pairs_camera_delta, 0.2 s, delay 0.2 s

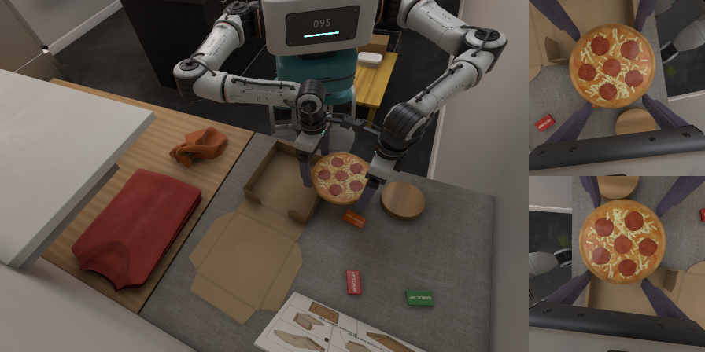R 158 -26 850, 19 61 77, -50 74 -46, 117. L 292 30 790, 3 54 84, 49 -74 46, 116. Base. Camera 770, -11 -58 -81

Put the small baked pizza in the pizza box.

R: position x=-74 y=-10 z=+14 rotation rx=+0.0 ry=+0.3 rz=-0.1 grip=-1 | L: position x=-79 y=-13 z=+18 rotation rx=+0.4 ry=-0.3 rz=+0.8 grip=-1 | base forward=+0 left=+0 turn_left=+0.0
